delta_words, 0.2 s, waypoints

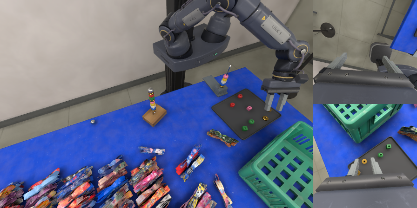R 448 523 340, -3 87 -50, -100 -1 4, 36. L 746 284 783, 0 100 0, -86 0 -51, 110. Base. Camera 607, -6 80 59, 100 8 0

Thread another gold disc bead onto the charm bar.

R right 4 down 21 near 7 ccw 5 L tipaway 0 B500500500
